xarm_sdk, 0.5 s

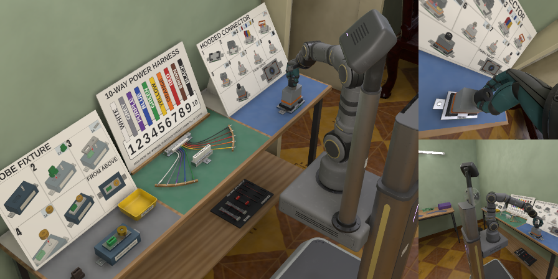R 401 -227 114, -1 1 -100, 85 -53 -1, 26, tips 11 21 104, 18 59 105, 4 59 105. Base. Camera -548 1381 1372, 50 -58 -64, -77 -63 -2
arm.set_servo_cartesian([400.7, -226.9, 114.1, -179.4, -0.4, 57.8])
arm.set_gripper_position(271)
arm.move_thumb(11.4, 20.5, 104.3)
arm.move_index(18.0, 59.0, 105.5)
arm.move_middle(3.9, 58.6, 104.8)
base.move(0.0, 0.0, 0.0)

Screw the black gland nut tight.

arm.set_servo_cartesian([402.6, -228.1, 115.3, -179.8, -0.2, 21.4])
arm.set_gripper_position(116)
arm.move_thumb(16.3, 49.6, 92.5)
arm.move_index(16.9, 38.3, 98.5)
arm.move_middle(4.0, 49.6, 101.6)
base.move(0.0, -0.1, 0.0)
